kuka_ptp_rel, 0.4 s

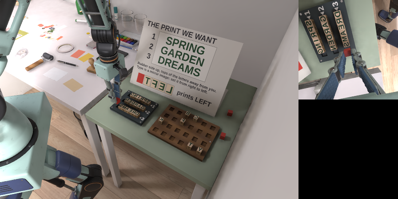R joints -25 35 22 126 -31 24 -63, 306 266 72, 0 0 -100, -71 -70 0, 17. Torso joints 356. Base. Camera 316 -364 673, 14 69 -71, 98 -21 -1

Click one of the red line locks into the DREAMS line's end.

PTP_REL {A1 -1.51, A2 2.17, A3 -2.03, A4 -0.25, A5 -1.61, A6 -2.15, A7 1.30}
GRIP(0.0)
